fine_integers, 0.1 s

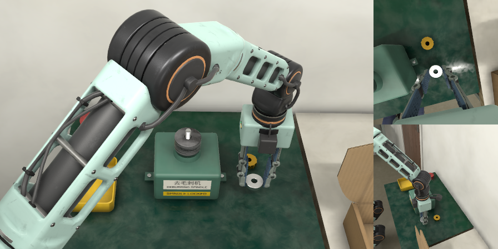R 474 -369 58, 0 0 -100, 5 -100 0, 38. Camera -219 -247 879, 71 3 -70, 8 -100 4
47378,-36893,5817,-31390,-790,-77,3835

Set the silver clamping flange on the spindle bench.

47395,-36796,2917,-31430,-799,-131,2620
